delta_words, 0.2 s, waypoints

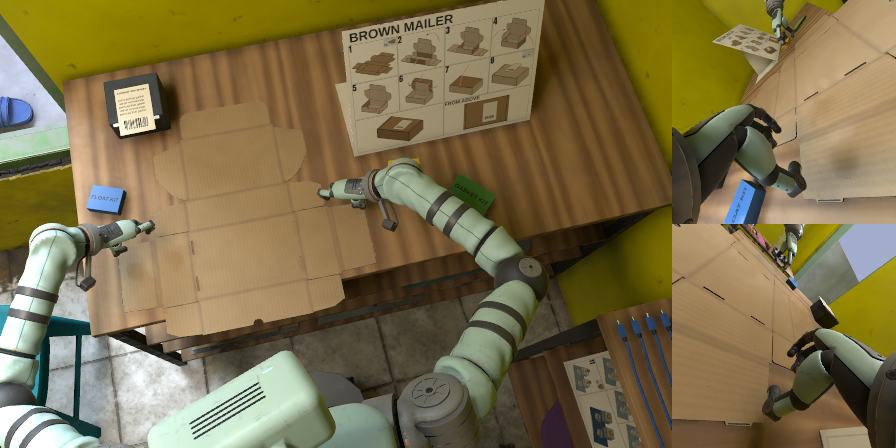R 29 1263 465, -12 99 3, -97 -13 23, 31, tips 13 9 91, 13 70 92, 5 36 62. L -399 1263 378, 10 99 8, -79 13 -59, 31, tips 13 -9 91, 13 -69 92, 5 -37 62. Base. Camera 1296, 1 95 31, 100 -2 0

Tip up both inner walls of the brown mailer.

R right 30 down 9 near 25 tipleft 1 close 1t501500500i500500500m500500500 L left 18 down 9 near 34 tipright 2 open 1t501500500i500500500m500500500 B500500500
